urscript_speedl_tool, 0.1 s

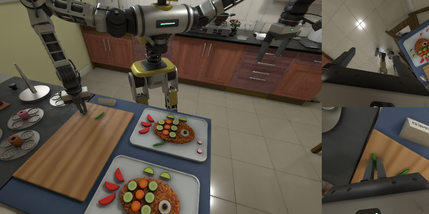R -373 530 525, 0 100 0, 91 0 42, 10. L 470 235 592, 0 100 0, -91 0 -43, 110. Base. Camera 1357, 3 68 73, 100 -5 0

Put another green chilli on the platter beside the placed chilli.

speedl(in_tool([-0.001, 0.000, -0.050, 0.00, 0.00, 0.00]), a=5) # right
rq_move(237) # right
speedl(in_tool([0.000, 0.000, 0.000, 0.00, 0.00, 0.00]), a=5) # left
rq_move(0) # left
set_base([0.000, 0.000, 0.00])
